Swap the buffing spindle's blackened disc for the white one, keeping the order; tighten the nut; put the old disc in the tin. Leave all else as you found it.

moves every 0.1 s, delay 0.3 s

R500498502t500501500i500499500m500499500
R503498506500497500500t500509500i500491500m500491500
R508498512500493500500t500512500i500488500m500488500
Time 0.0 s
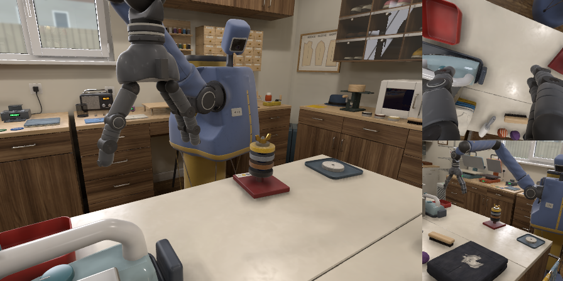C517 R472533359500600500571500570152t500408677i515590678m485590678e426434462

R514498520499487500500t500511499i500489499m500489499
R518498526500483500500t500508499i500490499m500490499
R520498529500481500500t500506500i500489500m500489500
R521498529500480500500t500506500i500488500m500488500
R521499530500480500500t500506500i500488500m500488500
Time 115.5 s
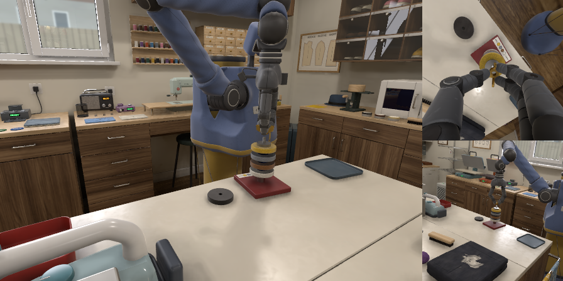C517 R539540423501600503527497596010t500483676i515515677m485515677e448436484

R500504501
R500505502
R500504502
hold
hold
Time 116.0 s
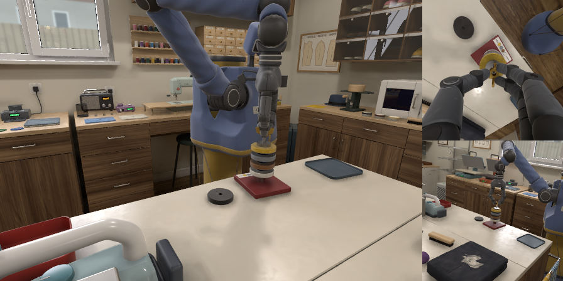C517 R539542422501600503527497596010t500483676i515515677m485515677e448437482

hold
R501502502
R500506501
R500505501
hold
hold
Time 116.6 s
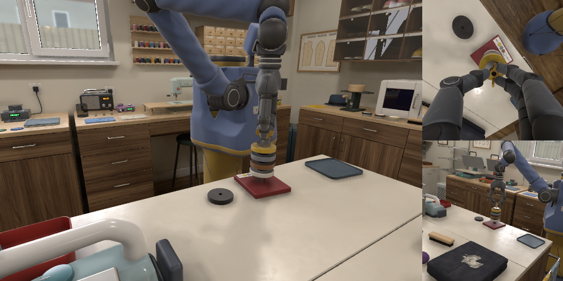C517 R539544423501600503527497596010t500483676i515515677m485515677e447438481

R500499502t500506498i500496499m500496499
Rt500502500i500499500m500499500
Rt500499500i500501500m500501500
Rt500498500i500502500m500502500
Rt500497500i500504500m500503500
Rt500496500i500505500m500505500
R500499501t500487500i500513500m500513500
R500498501t500484500i500516500m500516500
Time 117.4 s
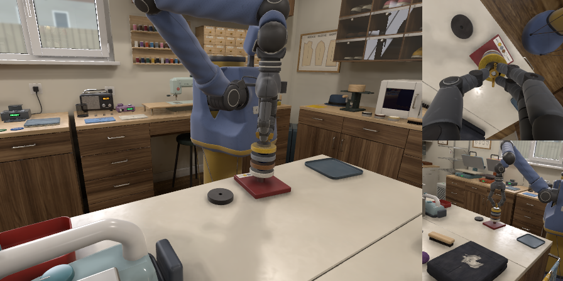C517 R539545423501600503527497596013t500481676i515517678m485517678e447439481

R500495503
R499492507
R491492517499495500500m500503500
R483494528499490500500e480498522
R486496533499487500500
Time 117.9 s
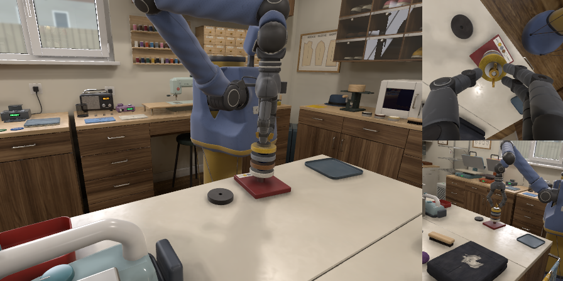C517 R539544423501600503527497596047t500464676i515534678m485534678e447438482

R498497532499487500500
R512499525499487501500
R520500517499487501500t500501500
R523499504499487500500
R521499493500487499500t500502500
